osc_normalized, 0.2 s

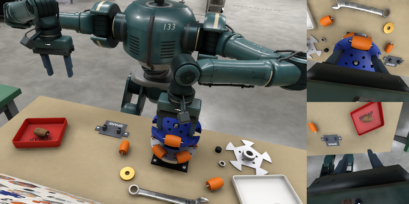R 327 -262 1021, 0 0 -100, 17 -99 0, 58. L 408 152 936, 0 0 -100, 0 -100 0, 82. Base. Camera 837 174 1369, -78 -17 -61, -25 97 5

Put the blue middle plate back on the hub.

[0.000, 0.000, 0.000, 0.000, 0.000, 0.000, -0.05, -0.001, 0.001, -0.081, 0.000, 0.000, 0.000, -0.27, 0.000, 0.000, 0.000]
